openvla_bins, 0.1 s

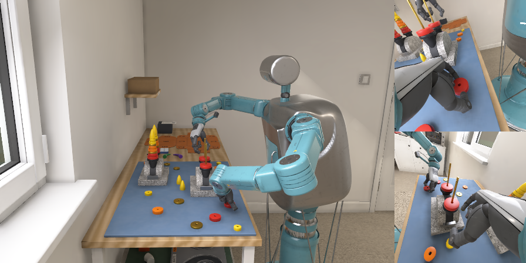R 29 94 1454, 34 94 -3, -58 18 -80, 37, tips 15 11 112, 15 83 114, 6 43 71. L 129 290 1210, 39 85 37, 39 21 -90, 23, tips 16 -20 106, 17 -73 107, 6 -44 71. Base. Camera 573, 1 -97 -23

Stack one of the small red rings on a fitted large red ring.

136 134 144 128 124 126 100 128 128 128 128 128 128 128 128 129 127 112 129 128 131 129 22 127 130 128 127 127 128 128 128 127 128 128 128
